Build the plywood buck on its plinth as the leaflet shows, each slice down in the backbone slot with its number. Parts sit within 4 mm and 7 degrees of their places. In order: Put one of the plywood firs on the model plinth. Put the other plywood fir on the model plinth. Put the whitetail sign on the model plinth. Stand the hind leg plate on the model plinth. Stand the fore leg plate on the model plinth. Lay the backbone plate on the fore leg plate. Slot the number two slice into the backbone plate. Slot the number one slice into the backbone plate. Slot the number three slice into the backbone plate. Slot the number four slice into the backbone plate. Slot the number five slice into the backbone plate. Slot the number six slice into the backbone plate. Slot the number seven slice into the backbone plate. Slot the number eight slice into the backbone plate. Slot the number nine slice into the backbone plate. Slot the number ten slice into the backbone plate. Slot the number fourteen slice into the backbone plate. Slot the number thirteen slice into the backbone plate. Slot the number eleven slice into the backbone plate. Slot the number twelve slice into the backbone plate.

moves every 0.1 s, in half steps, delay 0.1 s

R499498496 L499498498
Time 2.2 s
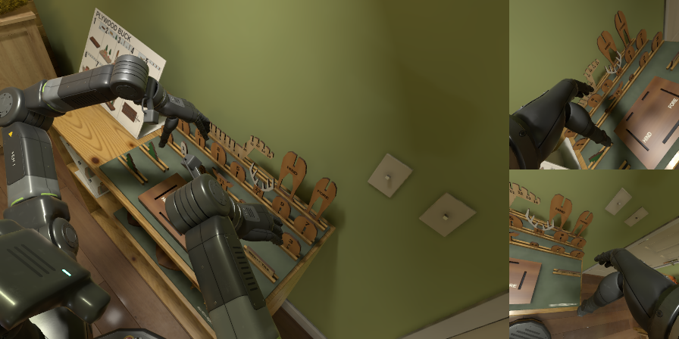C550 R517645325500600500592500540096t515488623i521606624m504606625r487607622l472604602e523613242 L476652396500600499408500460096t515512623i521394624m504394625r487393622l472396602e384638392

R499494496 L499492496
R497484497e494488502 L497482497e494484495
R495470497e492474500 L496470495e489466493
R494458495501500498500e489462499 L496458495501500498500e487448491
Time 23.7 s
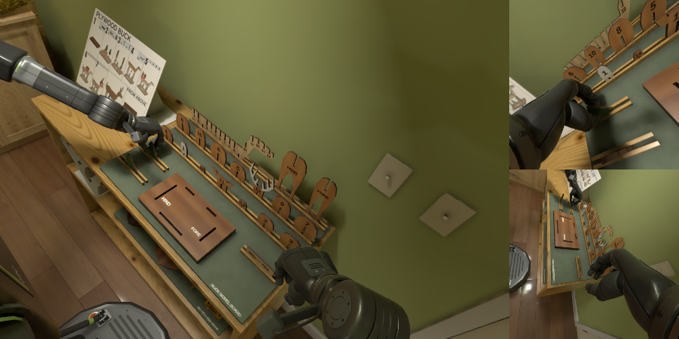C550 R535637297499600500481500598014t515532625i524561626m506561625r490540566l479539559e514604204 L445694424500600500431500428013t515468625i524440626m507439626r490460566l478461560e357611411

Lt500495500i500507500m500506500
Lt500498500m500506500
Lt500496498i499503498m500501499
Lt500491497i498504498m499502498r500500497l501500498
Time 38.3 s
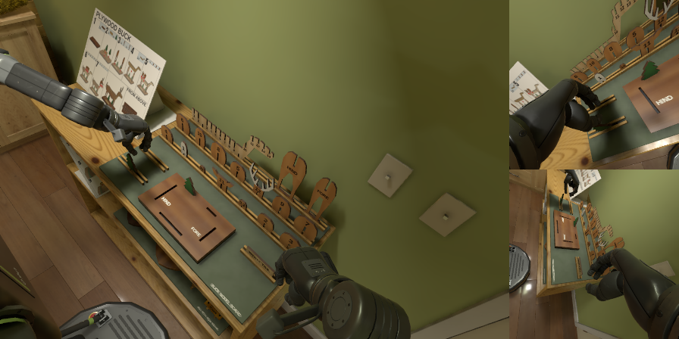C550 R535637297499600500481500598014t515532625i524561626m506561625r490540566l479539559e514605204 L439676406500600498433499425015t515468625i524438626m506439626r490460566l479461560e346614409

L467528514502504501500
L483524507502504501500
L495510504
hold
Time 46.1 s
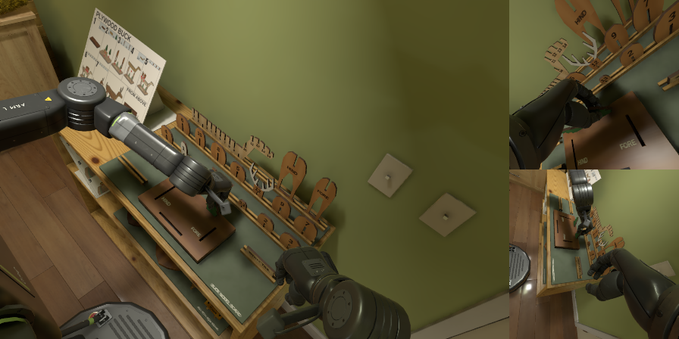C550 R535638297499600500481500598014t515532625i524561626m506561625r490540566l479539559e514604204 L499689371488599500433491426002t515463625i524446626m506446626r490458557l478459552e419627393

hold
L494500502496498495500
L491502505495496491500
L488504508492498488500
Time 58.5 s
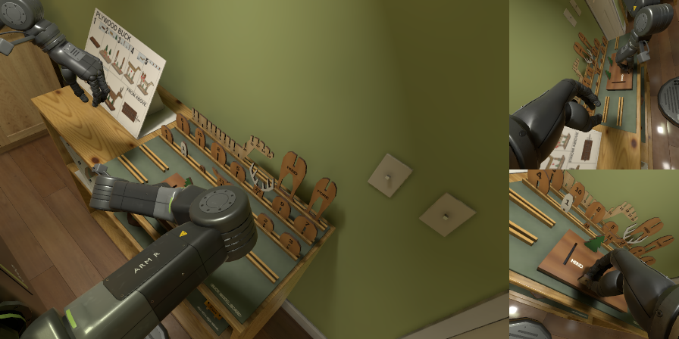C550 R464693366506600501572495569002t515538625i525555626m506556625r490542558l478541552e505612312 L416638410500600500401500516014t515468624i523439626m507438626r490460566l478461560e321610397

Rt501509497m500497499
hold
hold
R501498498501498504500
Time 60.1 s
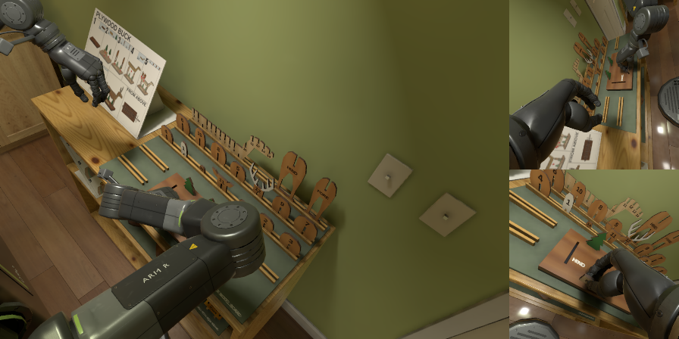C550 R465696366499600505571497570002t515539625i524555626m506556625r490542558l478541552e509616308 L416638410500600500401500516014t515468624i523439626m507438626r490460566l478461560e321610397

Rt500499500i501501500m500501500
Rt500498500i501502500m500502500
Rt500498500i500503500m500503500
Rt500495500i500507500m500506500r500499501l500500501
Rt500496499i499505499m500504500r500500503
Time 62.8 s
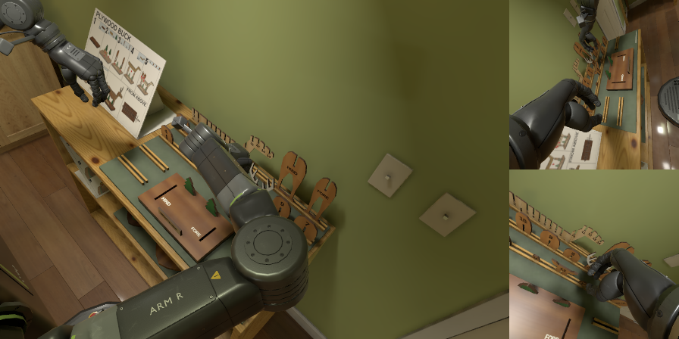C550 R509663381500600502570499571014t515532624i524562625m506561625r490540566l478539559e521597290 L416638411500600500401500516014t515468624i523439626m507438626r490460566l478461560e321610397

R601462530e495498510
R602464532e491500517
R602468532e487506527
R599472529499498498500
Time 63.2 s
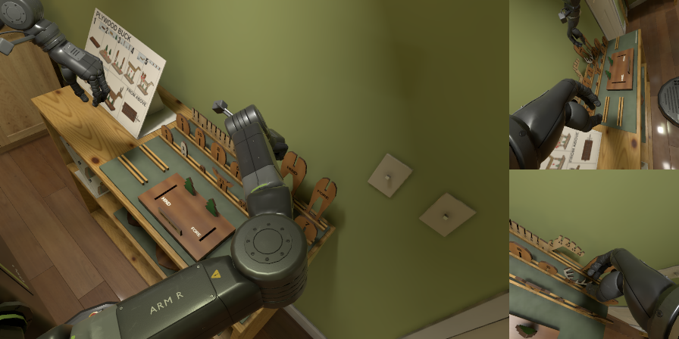C550 R531655388500600500570500571014t515532624i524562625m506561625r490540566l478539559e520597291 L416638411500600500401500516014t515468624i523439626m507438626r490460566l478461560e321610397

R590478527
R580488524
R557502516
R536512510
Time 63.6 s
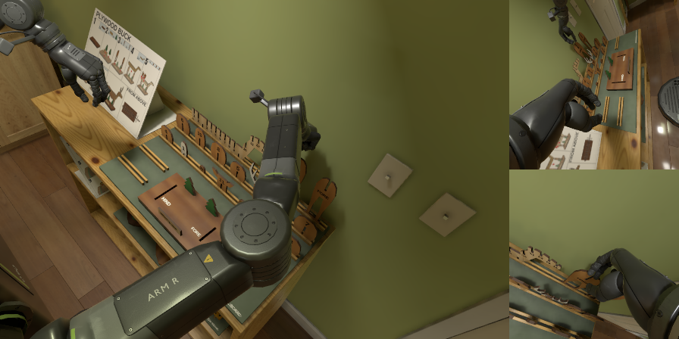C550 R550651395500600500569500572015t515532624i524562625m506561625r490540566l478539559e515600300 L416638411500600500401500516014t515468624i523439626m507438626r490460566l478461560e321610397

R518510503499500498500
R506504498
hold
hold
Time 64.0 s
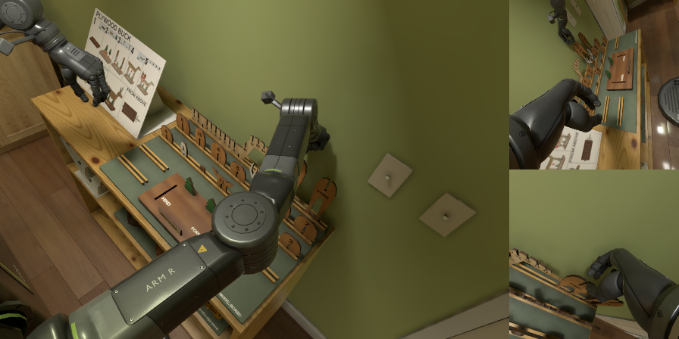C550 R555653396500600499570500572015t515532624i524562625m506561625r490540566l478539559e513604304 L416638411500600500401500516014t515468624i523439626m507438626r490460566l478461560e321610397

R499514498
R499528498502502501500
R499534498
R501528498
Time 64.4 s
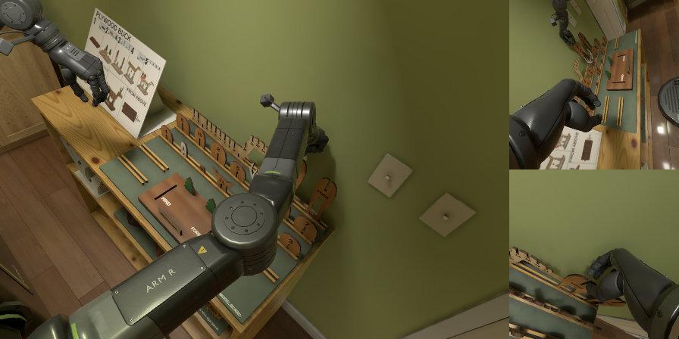C550 R555656396500600500570500572015t515532624i524562625m506561625r490540566l478539559e513605304 L416638411500600500401500516014t515468624i523439626m507438626r490460566l478461560e321610397

R501514496
hold
hold
Rt500502500i500497500m500497500
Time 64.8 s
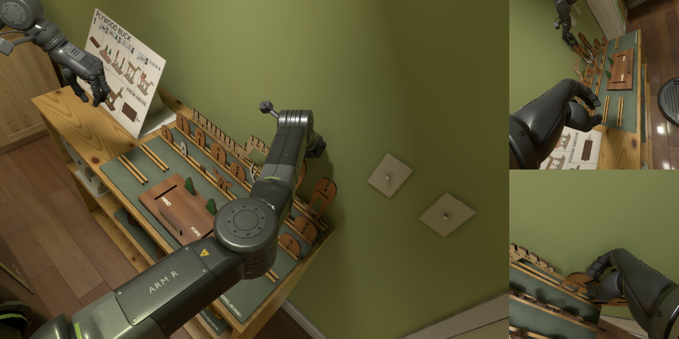C550 R555660396500600500570500571015t515532624i524562625m506561625r490540566l478539559e513607304 L416638411500600500401500516014t515468624i523439626m507438626r490460566l478461560e321610397

Rt500504500i500495500m500495500
Rt500504500i500495500m500495500
Rt500504500i500495500m500495500
Rt500504500i500495500m500495500
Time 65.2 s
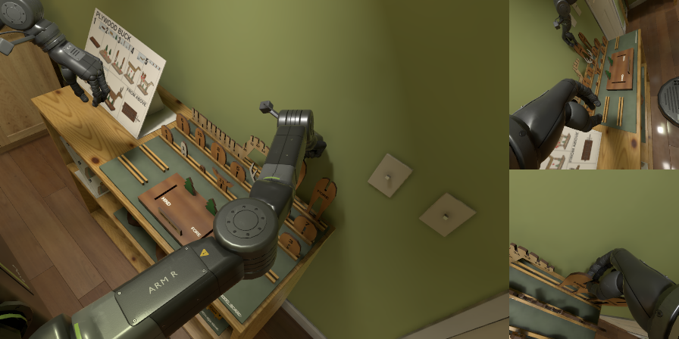C550 R555660396500600500570500571006t515536624i524557625m506556625r490540566l478539559e513607304 L416638411500600500401500516014t515468624i523439626m507438626r490460566l478461560e321610397

Rt500504500i500495500m500495500
Rt500502499i499499499m500499499
Rt501507498i499498499m500498498r500500499l501501499
Rt501512496i499497498m500496497r500500497l501500497
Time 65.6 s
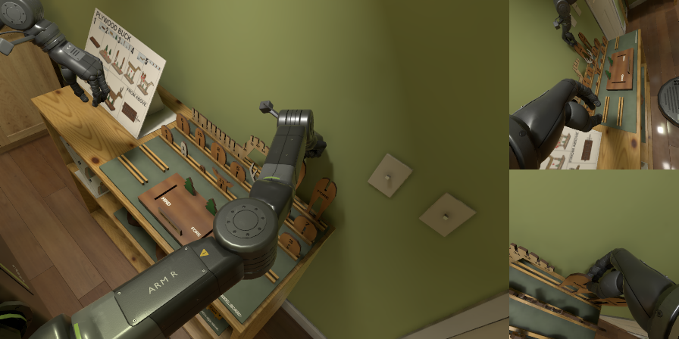C550 R555660396500600500570500571003t515536625i524554625m506554626r490540566l478539559e513607304 L416638411500600500401500516014t515468624i523439626m507438626r490460566l478461560e321610397

Ri499496498l501500497
Rt501511496i499494498m499494497r500500497l501500497
Rr500500497l501501497
hold
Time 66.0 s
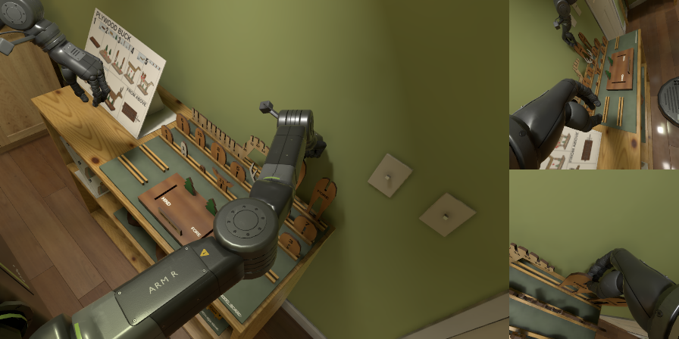C550 R555660396500600500570500571001t515538624i524554625m506554625r490540562l479539556e513607304 L416638411500600500401500516014t515468624i523439626m507438626r490460566l478461560e321610397

Rr500500497l500500498
Rl500500498
Rr500501497
hold
Rr500501498l500501499
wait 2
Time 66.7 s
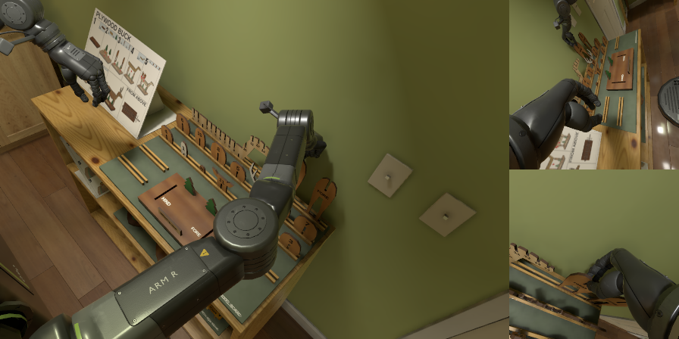C550 R555660396500600500570500571001t515538624i524554625m506554625r490541557l479540552e513607304 L416638411500600500401500516014t515468624i523439626m507438626r490460566l478461560e321610397

R499476496r500501499l500501499
R499454496500498500500
R499434496504488499500e503466491
R494426495508480500500r499501499
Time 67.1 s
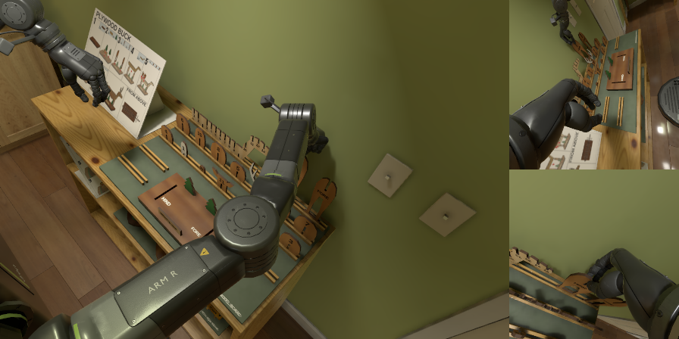C550 R555654397500600500569500572001t515538624i524554625m506554625r490542556l478541551e513605303 L416638411500600500401500516014t515468624i523439626m507438626r490460566l478461560e321610397

R486414494512472498500
R475408493514468498500
R462406493514466498500
R447414491514466498500
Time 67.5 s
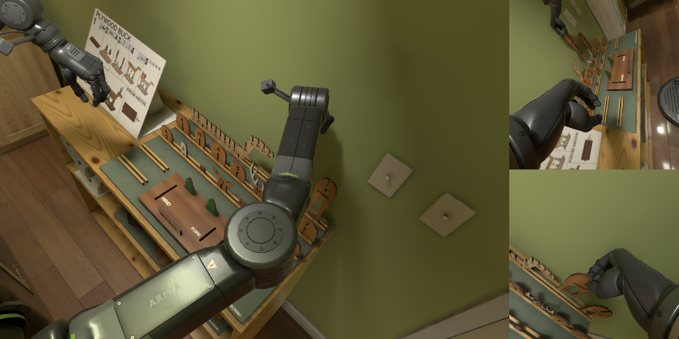C550 R552636396501600509552492585001t515538624i524554625m506554625r490543556l478542551e517598296 L416638410500600500401500516014t515468624i523439626m507438626r490460566l478461560e321610397

R433426487514466498500e519476452
R425436479514466498500e520478450
R417450473515466500500
R410460471515466500500
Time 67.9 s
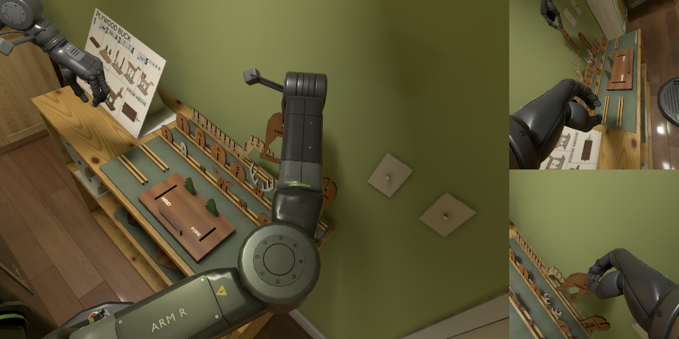C550 R537621394499598519529482594001t515538624i524554625m506554625r490543556l478542551e521593286 L416638411500600500401500516014t515468624i523439626m507438626r490460566l478461560e321610397

R406476466515466500500
R405488464514464498500
R407500461512464498500e516514455
R406506460513466500500
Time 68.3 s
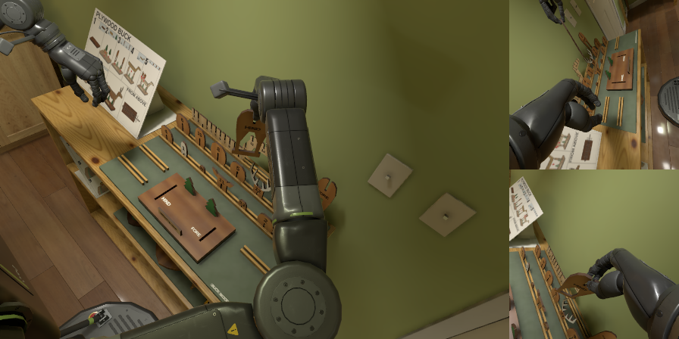C550 R517617388495596529504471596001t515538624i524554625m506554625r490543556l478542551e526595276 L416638410500600500401500516014t515468624i523439626m507438626r490460566l478461560e321610397

R410516458515466500500
R411526456515464500500
R416536457513464500500
R420544457513466500500e509544474
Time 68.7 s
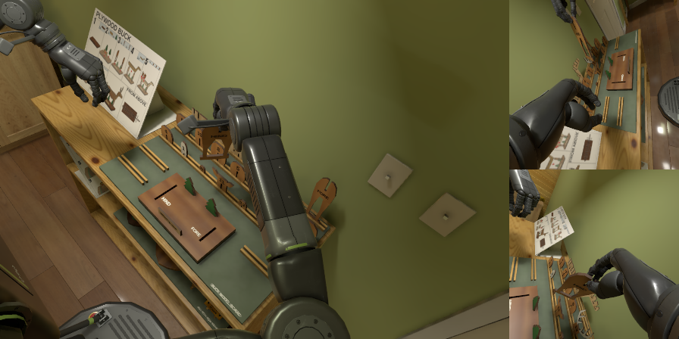C550 R497620380488592536480462590001t515538624i524554625m506554625r490543556l478542551e529600267 L416638411500600500401500516014t515468624i523439626m507438626r490460566l478461560e321610397

R425556460515466500500e507544475
R432564462514466498500e506554477
R442572467514466498500e502566487
R454576472512466498500
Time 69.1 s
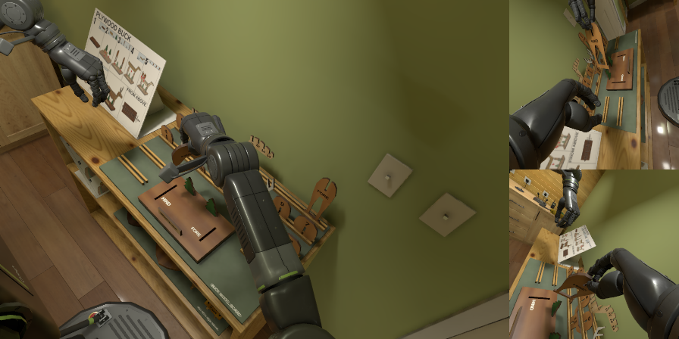C550 R482633372480589541458454578001t515538624i524554625m506554625r490543556l478542551e530610262 L416638410500600500401500516014t515468624i523439626m507438626r490460566l478461560e321610397

R468574478510470499500
R481568485510476499500
R489554491508480500500
R494544494506484500500
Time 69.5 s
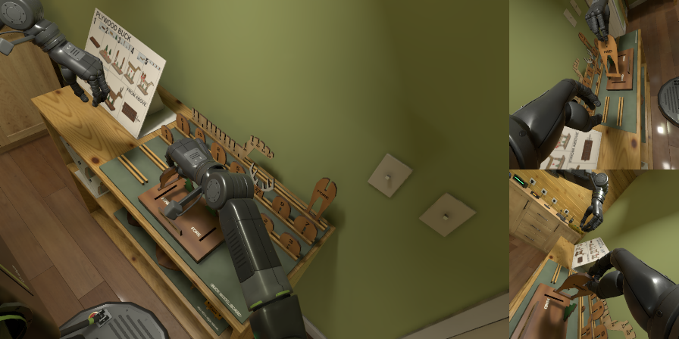C550 R475648369473586544443449565001t515538624i524554625m506554625r490543556l478542551e530625261 L416638411500600500401500516014t515468624i523439626m507438626r490460566l478461560e321610397

R499530496506488500500
R501520496
R499508496502496499500
hold
